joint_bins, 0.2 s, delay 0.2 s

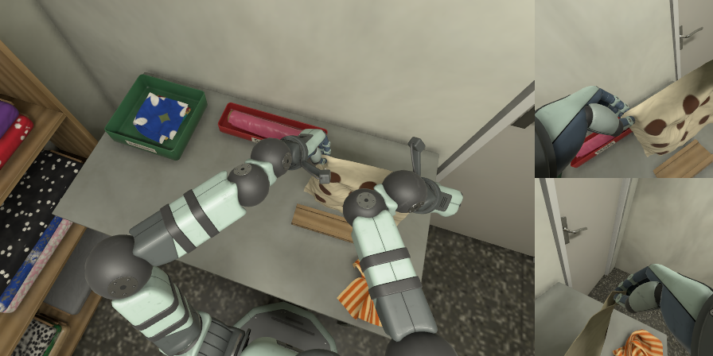R joints 162 -19 28 75 78 -49 61, 520 -141 331, 52 -2 -85, -4 -100 0, 0, tips 12 37 103, 17 46 105, 3 45 104, -11 42 102. L joints 167 27 40 100 31 -28 2, 515 100 333, 9 -43 -90, -100 -1 -10, 0, tips 13 -35 103, 17 -47 105, 3 -48 104, -10 -44 102. Torso joints 591. Base. Camera 164 99 957, 38 15 -91, 35 -94 -1

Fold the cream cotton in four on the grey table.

128 128 128 128 128 128 128 0 128 128 128 128 128 128 128 128 128 128 128 128 128 127 128 128 128 128 128 0 128 128 128 128 128 128 128 128 128 128 128 128 128 127 152 128
